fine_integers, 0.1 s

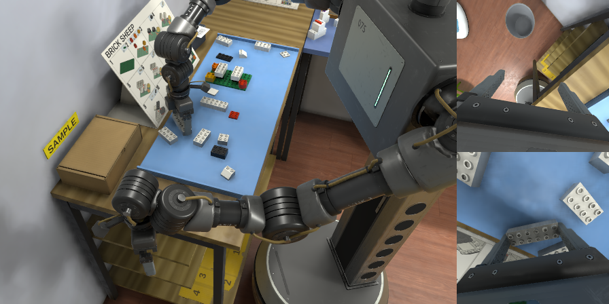R 517 -330 29, 0 0 -100, -29 96 0, 94. L 638 162 112, 0 0 -100, 0 -100 0, 110. Base. Camera 562 614 927, -14 -65 -75, -98 18 3
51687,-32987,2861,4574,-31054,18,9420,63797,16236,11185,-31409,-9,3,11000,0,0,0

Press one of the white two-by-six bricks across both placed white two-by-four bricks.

51606,-33021,3240,4579,-31055,22,8427,63806,16232,11177,-31410,-9,1,11000,1,0,0
